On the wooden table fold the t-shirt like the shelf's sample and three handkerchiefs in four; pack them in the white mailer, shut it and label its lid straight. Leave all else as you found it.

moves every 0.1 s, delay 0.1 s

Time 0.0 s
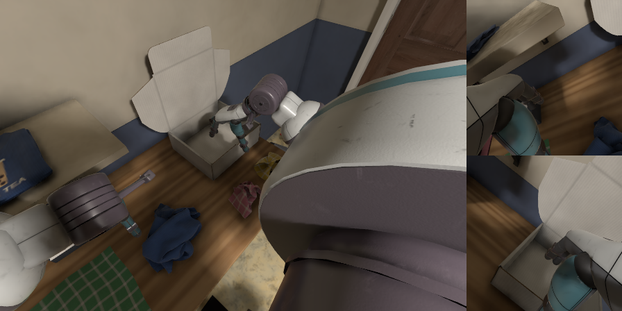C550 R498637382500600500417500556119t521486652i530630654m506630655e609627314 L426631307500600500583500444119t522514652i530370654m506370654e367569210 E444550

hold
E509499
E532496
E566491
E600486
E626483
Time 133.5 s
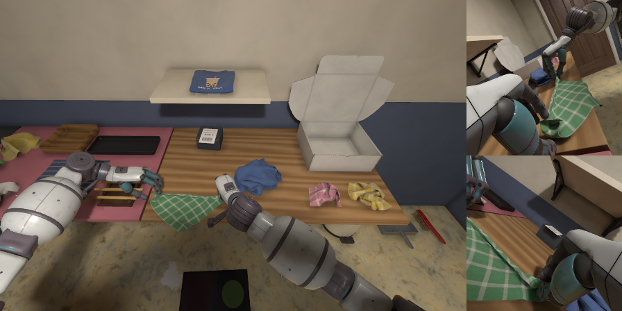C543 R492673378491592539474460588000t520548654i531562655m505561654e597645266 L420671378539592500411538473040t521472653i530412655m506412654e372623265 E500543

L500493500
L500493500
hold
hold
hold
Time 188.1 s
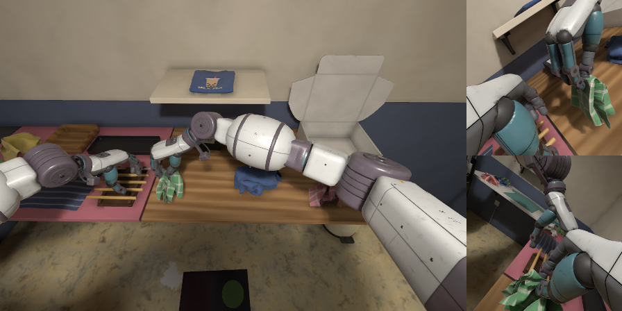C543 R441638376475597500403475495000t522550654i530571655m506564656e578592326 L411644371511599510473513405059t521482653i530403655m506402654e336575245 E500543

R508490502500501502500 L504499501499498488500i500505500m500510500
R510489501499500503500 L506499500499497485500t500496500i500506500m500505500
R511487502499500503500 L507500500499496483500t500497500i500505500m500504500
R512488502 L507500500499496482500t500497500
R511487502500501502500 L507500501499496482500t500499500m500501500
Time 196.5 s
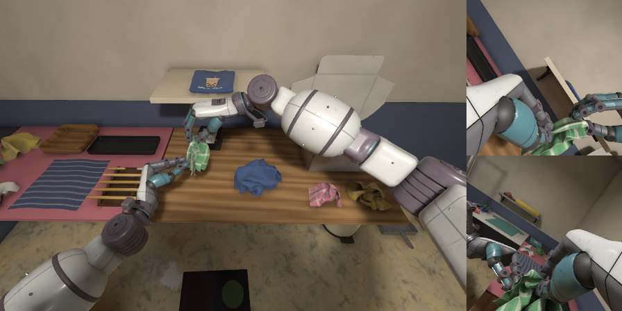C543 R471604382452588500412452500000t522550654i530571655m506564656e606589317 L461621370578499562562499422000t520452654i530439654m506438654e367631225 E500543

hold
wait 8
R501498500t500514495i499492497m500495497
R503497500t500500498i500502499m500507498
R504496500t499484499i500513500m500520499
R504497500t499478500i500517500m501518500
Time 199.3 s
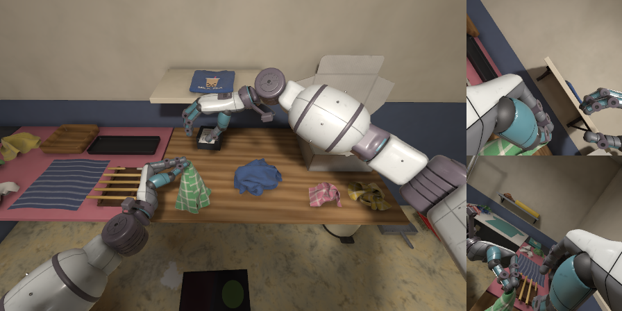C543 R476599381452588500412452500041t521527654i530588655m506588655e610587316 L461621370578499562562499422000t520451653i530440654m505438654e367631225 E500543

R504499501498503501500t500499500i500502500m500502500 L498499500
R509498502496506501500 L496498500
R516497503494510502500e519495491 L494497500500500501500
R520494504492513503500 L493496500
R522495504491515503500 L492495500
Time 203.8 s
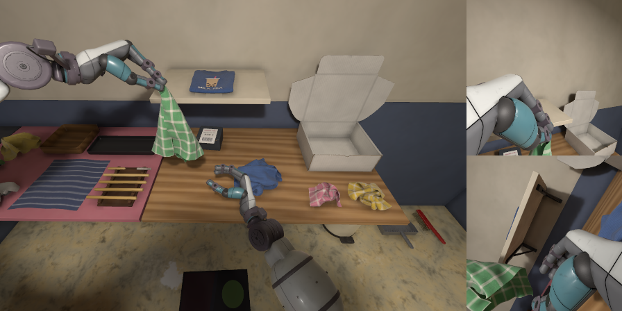C543 R487640373408485535536500593043t521526654i530590655m506590655e583659231 L454559382578562510483536408000t520451653i530440654m505438654e338556263 E500543

hold
hold
hold
hold
hold
hold
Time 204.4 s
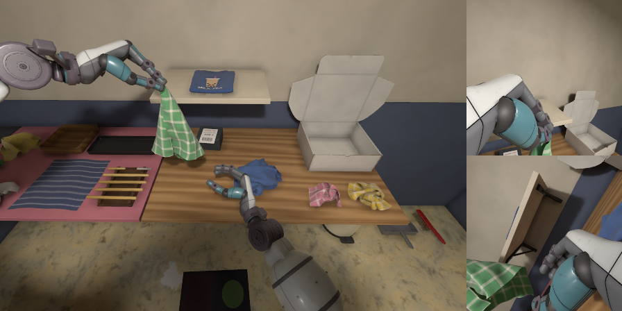C543 R486640373408485535535500593043t521526654i530590655m506590655e583659231 L454559382578562510483536408000t520451653i530440654m505438654e338556263 E500543

hold
hold
R501500501499499500500 L500500500502502501500
R501500501499498500500 L500499499505504502500
R501499502500497500500 L500499500508507504500
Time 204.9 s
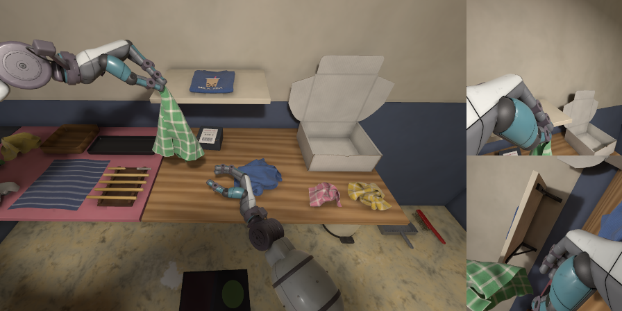C543 R487640373407485534535500594043t521526654i530590655m506590655e583659231 L454559382577563510481538409000t520451653i530440654m505438654e338556263 E500543

R501499503500496500500 L500499500509508505500
R501499504500495499500 L500500500510509505500
R501500503500495499500 L500500500510510505500
R501500503500495499500 L500499499510510505500
R501500503500495499500 L500499499510509506500m501504498
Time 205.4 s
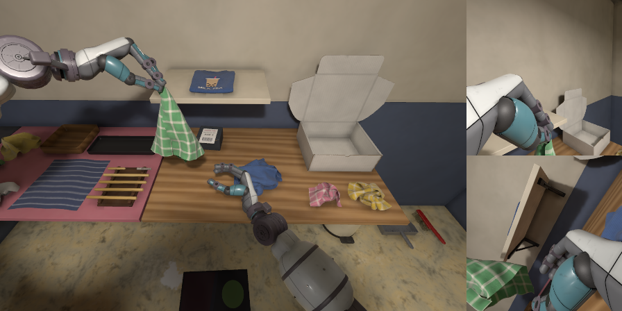C543 R487639374405486526527500596043t521526654i530590655m506590655e596653242 L453559381572568510462551423000t520451653i530440654m505438654e340561266 E500543

R501499503500495499500 L500499499510509506500
R501499503500495499500 L500499500510510505500
R501499503500495500500 L500500500510510505500e505507508
R501500504500495500500 L500500500510510505500
R501499504500495499500 L500499499510509506500
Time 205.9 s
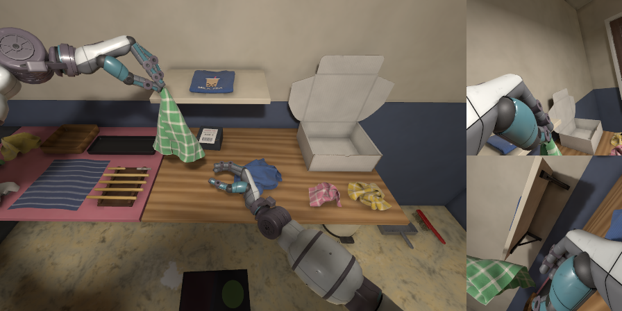C543 R487639375403486518518500598043t521526654i530590655m506590655e608644254 L453559381567573511445559441000t520451653i530440654m506438654e342566270 E500543

R502500503499495499500 L500499499510509506500
R501499502499495499500 L500499499510510506500
R501500503500495499500 L500500499510510505500
R501499503500495499500 L500500499510510505500
R501500503500495499500 L500499500510509506500
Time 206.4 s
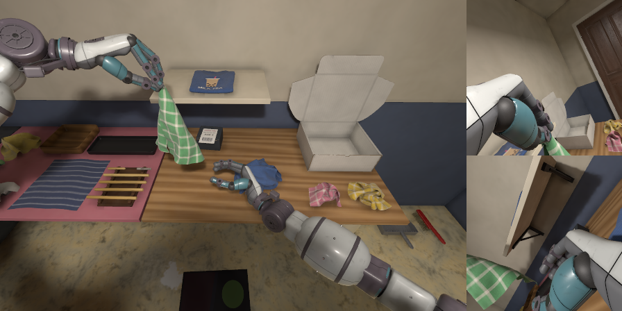C543 R487639377401488510510500600043t521526654i530590655m506590655e617634266 L453559380562577515431562464000t520451653i530440654m506438654e345569274 E500543

R501499503500495499500 L500499499510509506500
R500499503500495499500 L500499499510509506500
R500499503500495499500 L500500499510510506500
R500500503500495499500 L500500500510510506500
R500499503500496499500 L500499500509510506500e506498511
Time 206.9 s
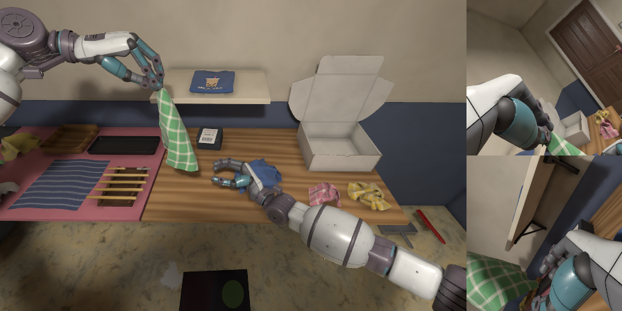C543 R487639378401489501501500600043t521526654i530590655m506590655e622623277 L453558380556580520420559488000t520451653i530440654m506438654e349571280 E500543

R501499503500496499500 L500499500508510506500
R500499502500496499500 L500499499508510507500
R500499503500497499500 L501499499508510508500
R499500502500497499500 L501499500507511508500
R500499502500497499500 L501499500507511508500
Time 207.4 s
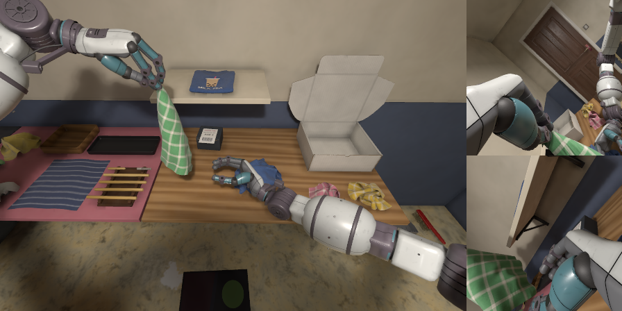C543 R487638379401490495495500600043t521526654i530590655m506590655e624616284 L453558380550584522413548512000t520451653i530440654m506437654e353569286 E500543

R499499502500497499500 L501499500507510507500
R499500502500497499500 L501499500508510507500
R499499502500497499500 L501499499508511508500
R499499502500497499500 L501499499508511508500
R499499502500497500500 L501499500507510508500e507490512
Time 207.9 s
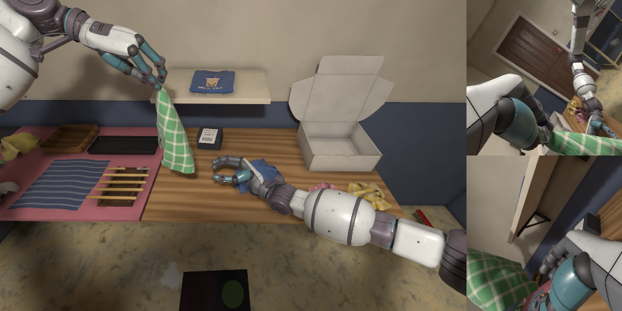C543 R487638380401492490490500600043t521526654i530590655m506590655e624610290 L453558380543586526413533535000t520451653i530440654m506437654e357567293 E500543

R499500502500497500500 L501500500507510508500
R499499502500497499500 L501499499508511508500
R499499502500497499500 L500499499508511508500
R499499502500497499500 L500499500507510508500
R499500502500497499500 L501500500507510507500
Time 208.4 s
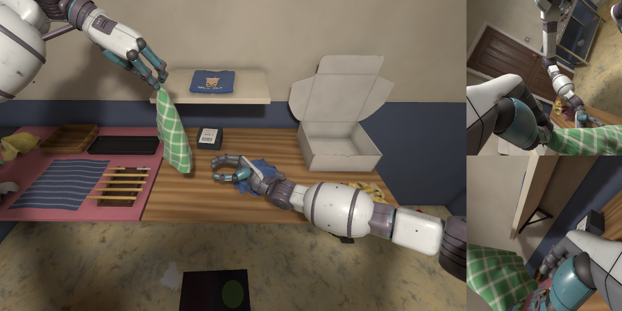C543 R486638380401492485485500599043t521526654i530590655m506590655e624605294 L453558380536588530418515555000t520451653i530440654m506437654e361563299 E500543

R499499502 L501500499508510507500
R499499502500497499500 L500500499508510508500
R499499502500497499500 L501499499507511508500
R499499503501497500500 L501499499507511508500
R499501502500497500500 L501501500508510508500
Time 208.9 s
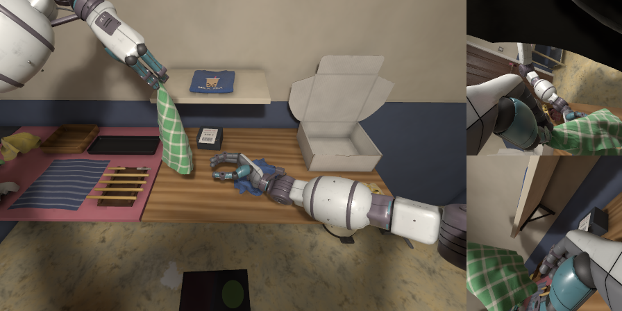C543 R486637381402493480480500598043t521526654i530590655m506590655e623601299 L453558380531588536429496571000t520451653i530440654m506437654e365560303 E500543

R499499502500497499500 L501500500508510508500e503491505
R499499502500497499500 L500498499508510508500
R499499502500497499500 L501499498507510507500
L501500499506508506500
L501500500504506504500
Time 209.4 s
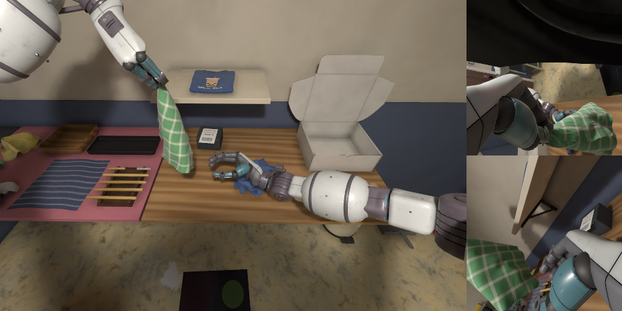C543 R485637382403494475475501597043t521526654i530590655m506590655e622598302 L453557380528586543443479579000t520451653i530440654m506437654e366557305 E500543

R500501500500499500500 L500500500502503503500
hold
hold
hold
hold
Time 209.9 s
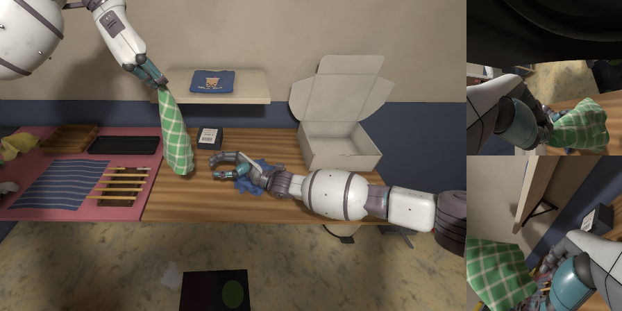C543 R485637382403494475474500597043t521526654i530590655m506590655e621597303 L453557380526586544447475581000t520451653i530440654m506437654e367556306 E500543

hold
hold
hold
hold
hold
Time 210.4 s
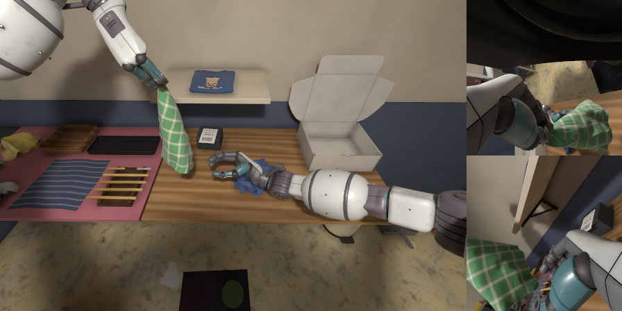C543 R485637382403494475474500597043t521526654i530590655m506590655e621597303 L453557380526586544447475581000t520451653i530440654m506437654e367556306 E500543

hold
hold
hold
hold
hold
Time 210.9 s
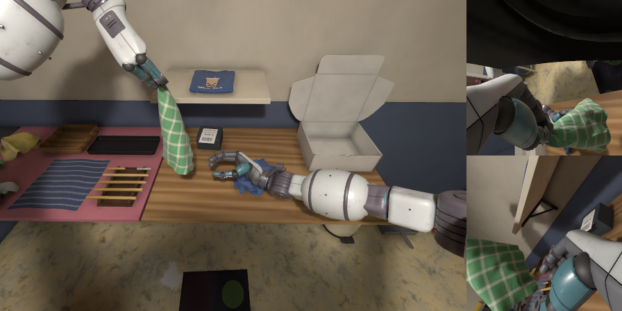C543 R485637382403494475474500597043t521526654i530590655m506590655e621597303 L453557380526586544447475581000t520451653i530440654m506437654e367556306 E500543

hold
hold
hold
hold
hold
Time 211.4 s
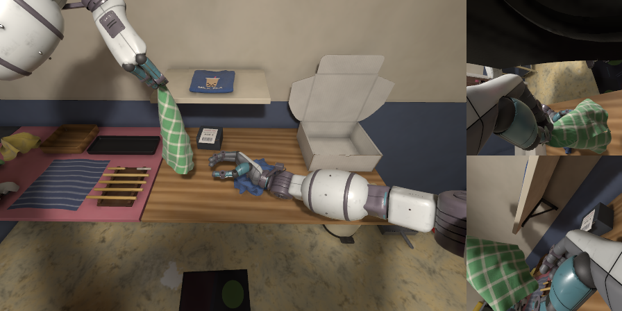C543 R485637382403494475474500597043t521526654i530590655m506590655e621597303 L453557380526586544447475581000t520451653i530440654m506437654e367556306 E500543

hold
hold
hold
hold
hold
hold
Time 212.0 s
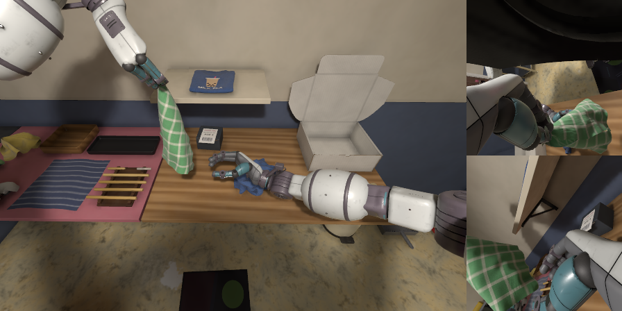C543 R485637382403494475474500597043t521526654i530590655m506590655e621597303 L453557380526586544447475581000t520451653i530440654m506437654e367556306 E500543

hold
hold
hold
R499500500500499500500 L499500499501503500500
R498500500500498500500 L498500498501506500500
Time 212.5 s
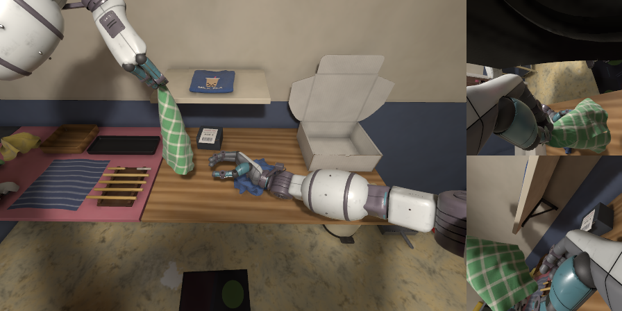C543 R485637382404494474474501597043t521526654i530590655m506590655e621596303 L453557380527586544448474582000t520451653i530440654m506437654e367556306 E500543

R497500500500496500500 L498501498501509500500
R496500500500495500500 L498501497502511501500
R496500500500494501500 L497501497502513501500e499491500
R496500499500494501500 L497500497502513501500e496483498
R496499499500495501500 L497499496502513501500e495481497
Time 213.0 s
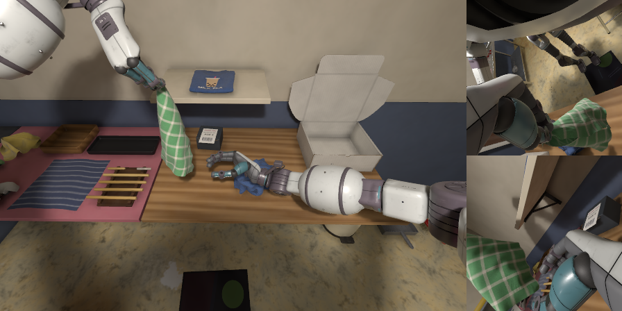C543 R484637381406493466466500594043t521526654i530590655m506590655e617593308 L452558378535585540466471589000t520451653i530440654m506437654e367553306 E500543

R495500499500495500500 L498500496502513502500e496482498
R496501499500495500500 L498500496502513502500e496482498
R496499500500494500500 L497499497502513501500e497483498
R496500499499494501500 L497499497502513501500
R495500499499494501500 L497500497502513501500e499489499
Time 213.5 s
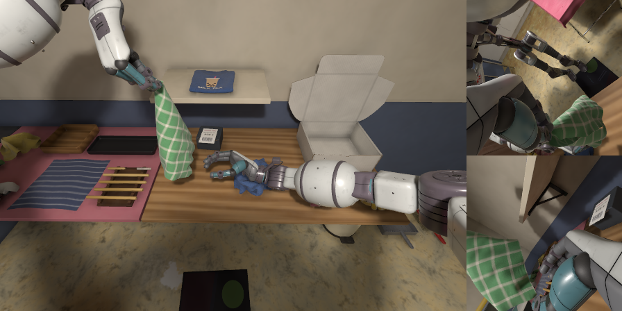C543 R481637381410492457457500590043t521526654i530590655m506590655e613590313 L451557376542584535488467594000t520451653i530440654m506437654e365545305 E500543

R496501499500495500500 L498501497502513501500e498486498
R496499500500495500500 L497499497503512501500
R495499500500495501500 L498500496502512501500
R495501499500494501500 L498501497502513502500e501492501
R496501499500494500500 L498501498502513502500e499485499
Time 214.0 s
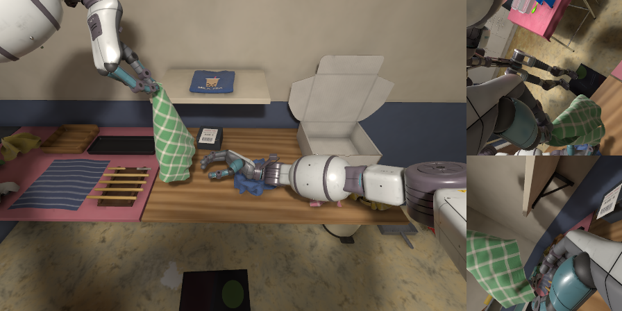C543 R479637380415491448448500586043t521526654i530590655m506590655e607589317 L450558374548584527511464593000t520451653i530440654m506437654e365541305 E500543

R496499500500495500500 L497499497502512501500
R497500499500496500500 L498500497502510501500
R497500499500497501500 L499500498501508501500
hold
L500500500500501500500
